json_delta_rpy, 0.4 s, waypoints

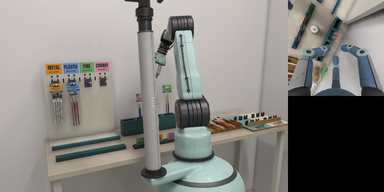R 487 -99 1230, 12 38 -92, 99 -6 10, 32, tips 0 -24 146, 21 12 146, -21 12 146. Base. Camera -741 577 1410, 87 -44 -20, -46 -89 -1

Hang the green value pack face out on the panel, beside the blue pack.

{"arm": {"position": {"x": 18.4, "y": -161.2, "z": -25.9}, "rotation": {"roll": -0.2, "pitch": 2.0, "yaw": 0.2}, "thumb": {"thumb_x": 0.0, "thumb_y": -0.1, "thumb_z": 0.0}, "index": {"index_x": 0.1, "index_y": 0.1, "index_z": 0.0}, "middle": {"middle_x": -0.1, "middle_y": 0.0, "middle_z": 0.0}}}
